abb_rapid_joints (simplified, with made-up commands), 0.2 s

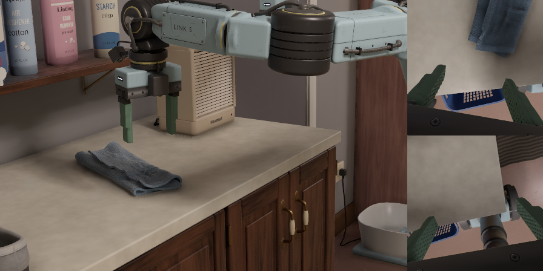R joints 104 9 -86 86 -77 97 -102, 421 22 1055, 0 0 -100, 0 -100 0, 110. L joints 108 86 -103 90 92 -92 -15, 381 561 974, 6 -2 -100, -33 -94 -1, 80. Torso joints 246. Camera -422 1465 1294, 58 -77 -27, -80 -59 -4
T_ROB_R: MoveAbsJ [103.5,9.1,-86.1,86.2,-77.0,96.8,-101.6], v10, fine, tool0;
T_ROB_R: g_MoveTo 110.0;
T_ROB_L: MoveAbsJ [108.0,85.8,-102.9,90.4,92.0,-91.7,-15.0], v10, fine, tool0;
T_ROB_L: g_MoveTo 80.0;
Set_torso [245.6];

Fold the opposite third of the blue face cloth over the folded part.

T_ROB_L: MoveAbsJ [108.7,86.9,-102.1,91.5,91.3,-93.2,-15.0], v60, fine, tool0;
